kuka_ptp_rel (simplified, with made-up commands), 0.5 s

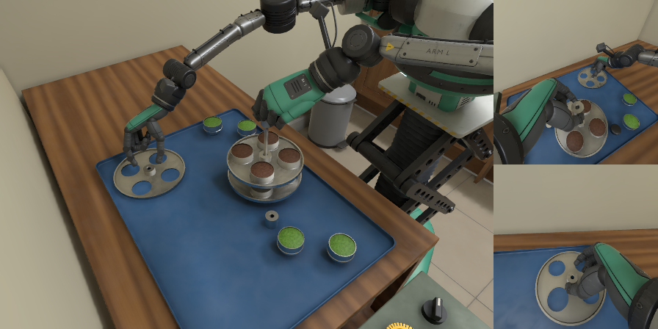R joints 91 24 -99 43 87 -32 54, 772 -170 869, 16 46 -87, 94 -34 -1, 27, tips 15 18 124, 15 76 126, 6 44 74, -10 40 66, -21 39 59. L joints 123 41 -110 112 72 -44 94, 529 -8 1025, -1 -50 -87, -100 1 1, 10, tips 15 -29 124, 15 -65 125, 6 -44 63, -10 -42 56, -22 -42 51. Torso joints 228. Camera 814 461 1410, -32 -64 -69, -89 45 -1

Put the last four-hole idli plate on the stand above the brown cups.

R: PTP_REL {A1 -0.14, A2 -0.14, A3 0.06, A4 -0.27, A5 0.12, A6 0.03, A7 -0.22}
R: GRIP(26.4)
L: PTP_REL {A1 -2.07, A2 -0.47, A3 -1.76, A4 0.23, A5 -4.38, A6 1.81, A7 2.81}
L: GRIP(0.0)
